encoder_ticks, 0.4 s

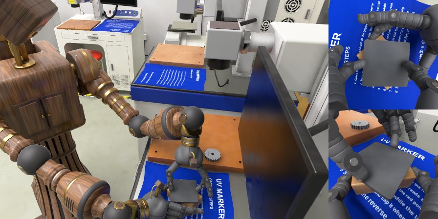R joints 69 -22 20 60 -64 2, 736 239 -6, 11 93 -34, 99 -7 13, 98, tips 0 -60 145, 23 91 138, 0 56 147, -23 91 138. L joints 57 12 74 -149 111 -123, 734 260 31, 32 -33 -89, -65 -76 4, 69, tips 0 47 145, 23 -77 145, 0 -39 141, -23 -78 145. Torso joints 527. Camera 1080 -114 702, -64 51 -58, 62 79 1
2829,1798,2271,2731,1318,2070,98,0,-60,145,23,91,138,0,56,147,-23,91,138,2702,2183,2885,349,3313,650,69,0,47,145,23,-77,145,0,-39,141,-23,-78,145,527

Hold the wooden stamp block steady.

2828,1798,2273,2730,1318,2071,83,0,-56,145,23,92,137,0,51,147,-23,92,137,2697,2183,2881,351,3307,643,53,0,32,143,23,-78,144,0,-19,137,-23,-77,145,527
